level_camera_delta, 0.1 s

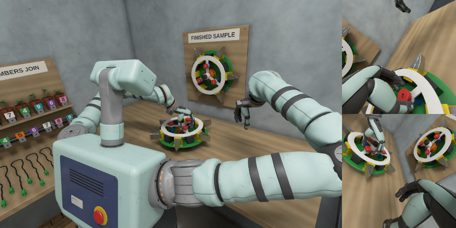R 238 342 614, -1 100 0, -10 0 100, 48, tips 13 9 104, 20 70 105, 5 70 105. L 28 409 751, -1 100 0, -93 -1 -38, 32, tips 14 -15 105, 21 -60 106, 5 -60 105. Base. Camera 1363, -4 41 91, 99 11 0

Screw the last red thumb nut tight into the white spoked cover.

R500500500t500500500i501500500m500501500 L507499503500500500516t498508500i499490500m500491500 B500500500
